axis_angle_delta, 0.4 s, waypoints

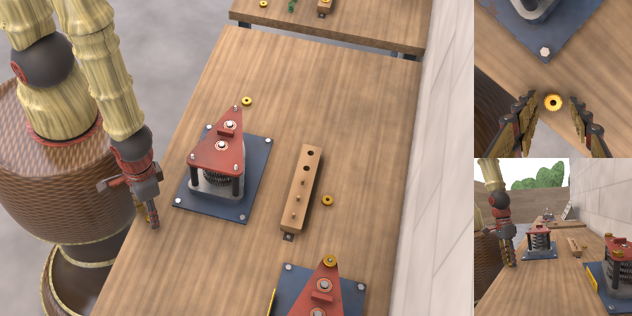R 222 -201 868, 0 0 -100, 42 -91 0, 46. Camera 385 -898 2018, 4 59 -80, 100 -6 0

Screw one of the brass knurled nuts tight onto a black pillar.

position: 0.1 0.1 -0.4; rotation: -0.93 0.35 -0.15 0.2
